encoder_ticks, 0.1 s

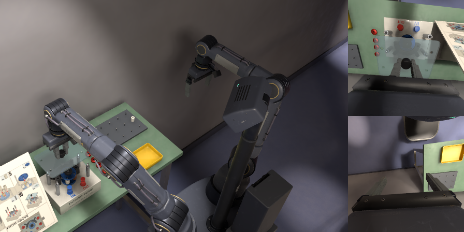R joints -27 6 -15 84 -18 95 11, 396 -243 257, 0 0 -100, 0 100 0, 110. L joints 19 21 16 70 -25 88 -3, 484 372 183, -1 0 -100, -3 100 0, 25. Torso joints 433. Base. Camera -464 889 1479, 46 -54 -71, -67 -73 12
1742,2112,1877,3005,1840,3124,2175,110,2270,2284,2224,2848,1759,3052,2017,25,433,0,0,2048

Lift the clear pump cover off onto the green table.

1742,2111,1877,3005,1840,3124,2175,110,2221,2411,2219,2664,1730,3113,2017,0,433,0,0,2048
